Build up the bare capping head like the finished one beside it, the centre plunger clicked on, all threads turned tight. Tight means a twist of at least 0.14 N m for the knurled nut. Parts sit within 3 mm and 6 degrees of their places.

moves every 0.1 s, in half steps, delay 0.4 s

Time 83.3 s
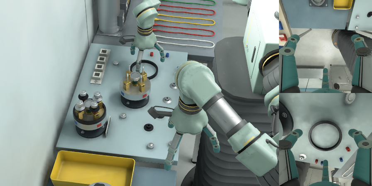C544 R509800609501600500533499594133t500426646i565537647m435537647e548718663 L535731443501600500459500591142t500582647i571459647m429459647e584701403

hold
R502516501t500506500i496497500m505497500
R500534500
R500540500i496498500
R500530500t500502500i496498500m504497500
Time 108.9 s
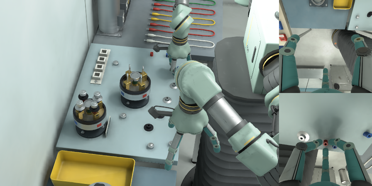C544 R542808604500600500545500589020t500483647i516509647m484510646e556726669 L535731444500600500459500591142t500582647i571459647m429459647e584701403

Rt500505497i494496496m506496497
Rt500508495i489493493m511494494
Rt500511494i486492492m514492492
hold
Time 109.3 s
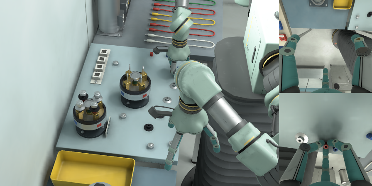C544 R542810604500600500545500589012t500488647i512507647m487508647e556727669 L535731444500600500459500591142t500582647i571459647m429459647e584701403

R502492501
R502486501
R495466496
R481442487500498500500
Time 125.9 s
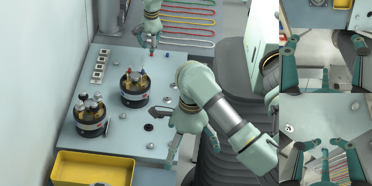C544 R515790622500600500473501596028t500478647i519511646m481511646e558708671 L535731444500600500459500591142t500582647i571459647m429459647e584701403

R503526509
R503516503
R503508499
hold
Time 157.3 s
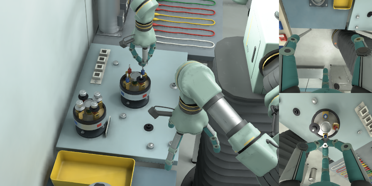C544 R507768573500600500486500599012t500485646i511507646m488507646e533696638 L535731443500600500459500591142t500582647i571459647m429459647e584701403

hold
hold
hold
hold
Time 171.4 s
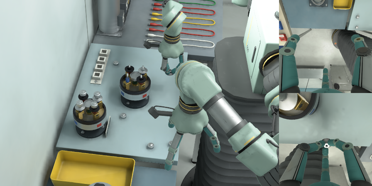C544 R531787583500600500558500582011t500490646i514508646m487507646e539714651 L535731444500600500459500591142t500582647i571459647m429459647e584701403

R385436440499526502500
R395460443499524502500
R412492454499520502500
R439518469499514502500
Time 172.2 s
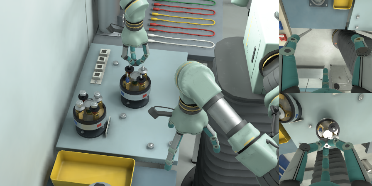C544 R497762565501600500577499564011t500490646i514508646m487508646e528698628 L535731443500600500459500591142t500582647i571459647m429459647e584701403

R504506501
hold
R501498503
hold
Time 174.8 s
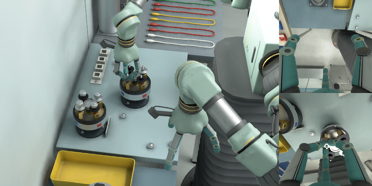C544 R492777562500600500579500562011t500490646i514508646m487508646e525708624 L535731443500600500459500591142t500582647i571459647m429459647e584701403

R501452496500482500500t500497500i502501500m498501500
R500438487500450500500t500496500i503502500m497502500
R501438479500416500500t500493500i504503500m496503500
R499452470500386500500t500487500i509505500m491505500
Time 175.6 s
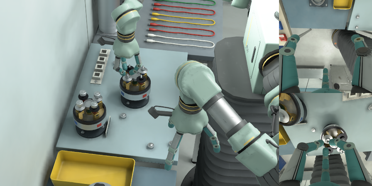C544 R492769560500600500564500577020t500485646i517510646m484510646e525702622 L535731444500600500459500591142t500582647i571459647m429459647e584701403

R499518466500360500500i501500500
R499528466497362501500
R498538468498366499500
R498554468498370499500
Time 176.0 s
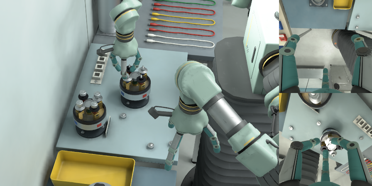C544 R491766554500600500496500600037t500474646i523513646m477514646e525697616 L535731443500600500459500591142t500582647i571459647m429459647e584701403

R498570470500378500500
R498592474499396502500
R498610480499418502500
R501618490500450500500
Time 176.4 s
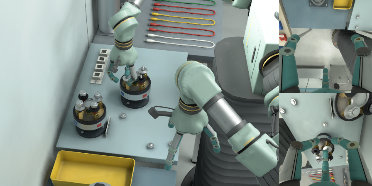C544 R490770548500600500428500569038t500473646i523513646m477514646e524698609 L535731443500600500459500591142t500582647i571459647m429459647e584701403

R503612497500474500500
R504590501
R504566501
R501540503
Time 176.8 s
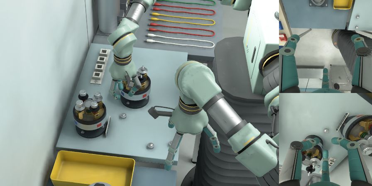C544 R489784544500600500401500515038t500473646i524513646m477514646e522705603 L535731443500600500459500591142t500582647i571459647m429459647e584701403

R502524501
hold
R504504501
hold
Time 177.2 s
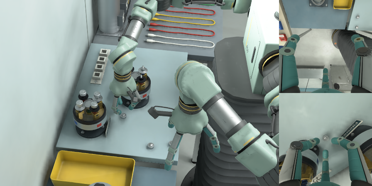C544 R489800543501600501400501503038t500473646i524513646m477514646e521716601 L535731443500600500459500591142t500582647i571459647m429459647e584701403

hold
hold
R503516503t500503500i497498500m503498500
R503532503t500504500i496498500m504498500
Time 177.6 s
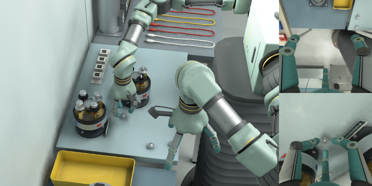C544 R489803543500600501400500503038t500473646i524513646m477514646e521718600 L535731443500600500459500591142t500582647i571459647m429459647e584701403

R503538503m504498500
R502530501t500504500i496498500m504498500
Rt500504500i496498500m504498500
Ri496498500m504497500
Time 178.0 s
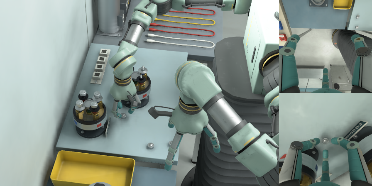C544 R489805543500600500400500503035t500475646i522513646m478513646e521719600 L535731443500600500459500591142t500582647i571459647m429459647e584701403

Rt500504500i496498500m504497500
Rt500504500i496498500m504497500
Ri498499500m501500500
Rt500502499i496498498m505498498
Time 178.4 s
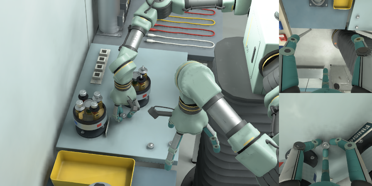C544 R489810543500600500400500503025t500480646i518510646m482510646e521723599 L535731443500600500459500591142t500582647i571459647m429459647e584701403

Rt500506496i490494494m511494494
Rt500511494i484491490m516490490
R501492503
R503486503t500511495i485492492
R503464503m515492492
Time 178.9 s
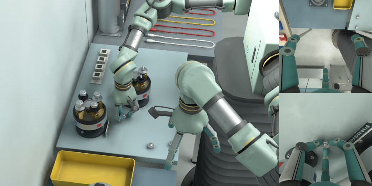C544 R489810543500600500400500503020t500482646i516509647m484509647e521723599 L535731443500600500459500591142t500582647i571459647m429459647e584701403

R503438503
R504404508500498500500
R505374516500494500500e503422528
R508356532498488499500
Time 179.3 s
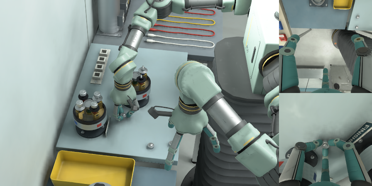C544 R489809543500600500400500503018t500483646i515508645m485508646e521722599 L535731443501600500459500591142t500582647i571459647m429459647e584701403

R509350549498482499500
R512360565500476500500
R515376575500472500500
R517402575500472500500
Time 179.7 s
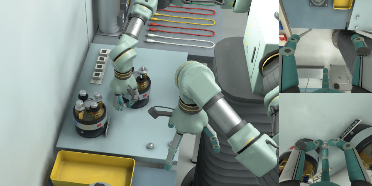C544 R490794544500600500400500502018t500483646i515508645m485508646e521714602 L535731443500600500459500591142t500582647i571459647m429459647e584701403

R514430570500474500500
R512462553501480498500
R507492534
R505510516
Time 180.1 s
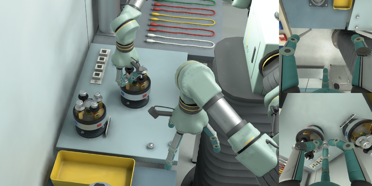C544 R491772554500600500401500489018t500483646i515508645m485508646e524698613 L535731444500600500459500591142t500582647i571459647m429459647e584701403

R502516507500498500500
R501512503
hold
hold
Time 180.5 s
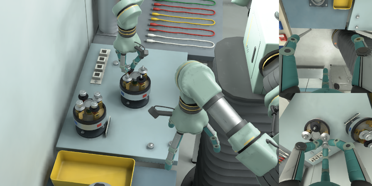C544 R493766562500600500402500478018t500483646i515508645m485508646e528692621 L535731444500600500459500591142t500582647i571459647m429459647e584701403

hold
R504506501
R504514501
R504518501
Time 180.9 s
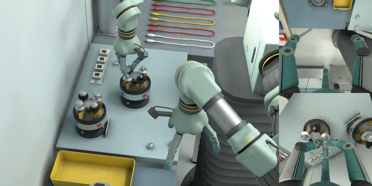C544 R492769562500600500403500477018t500483646i515508645m485508646e527693622 L535731443500600500459500591142t500582647i571459647m429459647e584701403

R504516501
R504512501
R504510501
R501508503
R501504503
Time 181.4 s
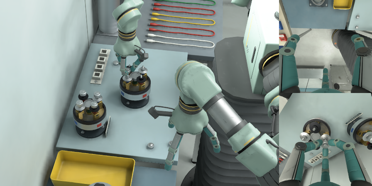C544 R493771562500600500403500478018t500483646i515508645m485508646e527695622 L535731443500600500459500591142t500582647i571459647m429459647e584701403

hold
hold
hold
R504500501
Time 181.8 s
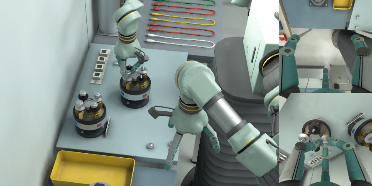C544 R493773562500600500403500477018t500483646i515508645m485508646e527696622 L535731443500600500459500591142t500582647i571459647m429459647e584701403

R504502501500502500500
R504502501500512500500
R501500503500528500500
R503500503500564500500
R503500503500602500500
R503500503500630500500
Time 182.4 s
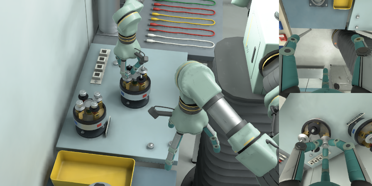C544 R493774562500600500403500478018t500483646i515508646m485508646e527696622 L535731443500600500459500591142t500582647i571459647m429459647e584701403

R503500503500642500500
R503500503500646500500t500512495m514490492
R503500503500646500500
R503500503500648500500
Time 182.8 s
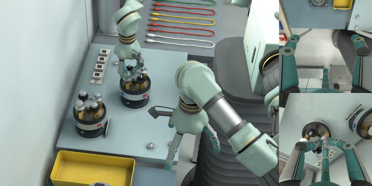C544 R493774562500600500400500505018t500483645i515508646m486509646e527697622 L535731443500600500459500591142t500582647i571459647m429459647e584701403

R503500503500648500500e495530503
R503500503502648501500
R504500501500648500500
R504500501500646500500
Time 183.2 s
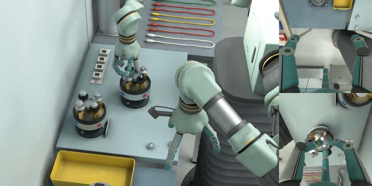C544 R493774563500600500434500575018t500483646i515508646m486508646e526699623 L535731443500600500459500591142t500582647i571459647m429459647e584701403

R504500501500646500500
R503500503500646500500
R503500503500648500500
R504500501500648500500
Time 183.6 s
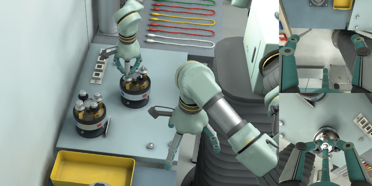C544 R493774562500600500510500600018t500483646i515508646m486508646e526703624 L535731443500600500459500591142t500582647i571459647m429459647e584701403

R502500501501648498500t500512494i485493493
R502500501501646498500
R502500501501646498500
R504500501502646501500
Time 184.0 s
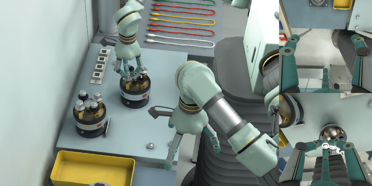C544 R493774562500600500579500561018t500483646i515508646m486508646e526707625 L535731443500600500459500591142t500582647i571459647m429459647e584701403

R504500501500648500500
R504500501500648500500e497540495 Le496502501
R502500501500648500500
R502500501500648500500
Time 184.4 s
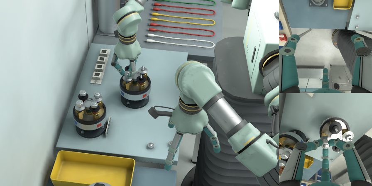C544 R493774562500600500599500484018t500483645i515508646m486508646e525711625 L535731443500600500459500591142t500582647i571459647m429459647e584701403

R501500503500646500500
R501500503500646500500
R501500503500640500500
R502500501500602500500
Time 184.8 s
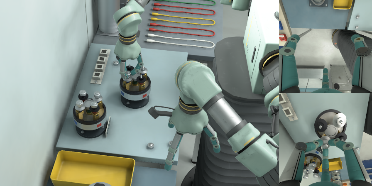C544 R493774562500600500556500417018t500483645i515508646m485508646e525716625 L535731443500600500459500591142t500582647i571459647m429459647e584701403

R502500501500558500500
hold
hold
hold
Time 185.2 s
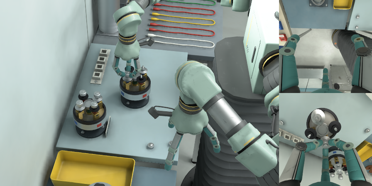C544 R493774562500600500478500402018t500483645i515508646m486508646e525722625 L535731443500600500459500591142t500582647i571459647m429459647e584701403

hold
R504500501500498500500t500506497i492496496m507495496
R504500501500488500500t500501500i499500500m501500500
R503500503500448500500t500499500i501501500m499501500
